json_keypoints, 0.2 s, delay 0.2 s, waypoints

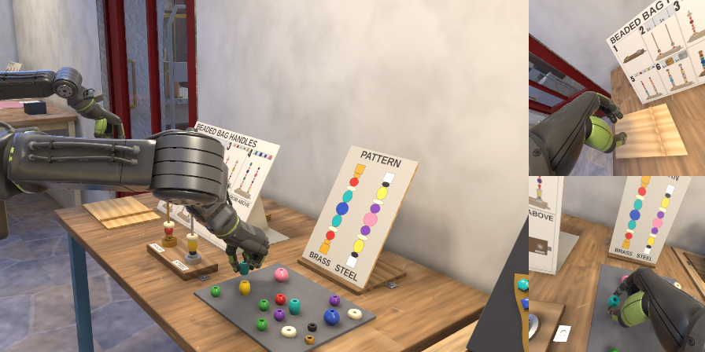R 528 -250 51, 11 29 -95, 92 -38 -1, 8, tips 15 31 124, 15 64 125, 7 44 63, -10 42 57, -22 41 51. L 522 331 209, 1 0 -100, -99 -17 -1, 25, tips 15 -27 125, 23 -67 125, 6 -66 126, -10 -40 66, -21 -39 60. Base. Camera -145 -1018 547, 66 70 -27, 73 -69 2
{"right": {"points": [514.8, -284.5, 165.2, 515.0, -244.5, 51.2, 540.8, -255.3, 50.9], "thumb": [15.3, 31.2, 124.1], "index": [15.4, 63.9, 125.3], "middle": [6.6, 44.3, 63.0], "ring": [-9.7, 41.8, 56.7], "little": [-21.8, 41.2, 51.5]}, "left": {"points": [520.8, 330.7, 329.1, 500.1, 326.7, 208.9, 544.0, 334.3, 209.3], "thumb": [14.6, -27.1, 124.6], "index": [23.4, -66.7, 125.2], "middle": [6.0, -66.4, 125.6], "ring": [-9.7, -40.0, 65.9], "little": [-21.4, -39.4, 59.8]}, "base": [0.0, 0.0, 0.000]}

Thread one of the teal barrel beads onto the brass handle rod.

{"right": {"points": [521.1, -248.6, 235.3, 524.6, -210.5, 121.2, 543.1, -218.2, 120.9], "thumb": [16.2, 39.0, 122.0], "index": [16.5, 56.3, 123.3], "middle": [6.6, 44.7, 63.6], "ring": [-9.8, 41.4, 57.0], "little": [-21.3, 40.7, 51.8]}, "left": {"points": [521.1, 331.4, 327.5, 499.7, 326.8, 207.4, 543.7, 334.5, 207.5], "thumb": [14.7, -27.1, 124.6], "index": [23.4, -66.8, 125.2], "middle": [6.0, -67.5, 124.9], "ring": [-9.8, -39.9, 65.9], "little": [-20.8, -39.5, 59.0]}, "base": [0.2, 0.6, 0.000]}
